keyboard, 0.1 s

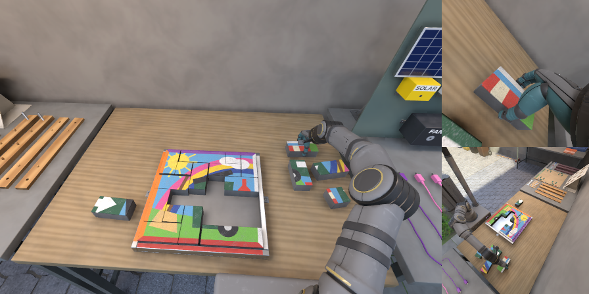R 339 640 626, 0 100 0, 1 0 100, 57, tips 13 4 105, 18 74 105, 3 74 105. Base. Camera 670, 0 71 70, 100 0 0

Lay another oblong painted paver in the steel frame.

> x19 thumb 1 16 -4 index 0 -10 -2 middle 0 -5 -1
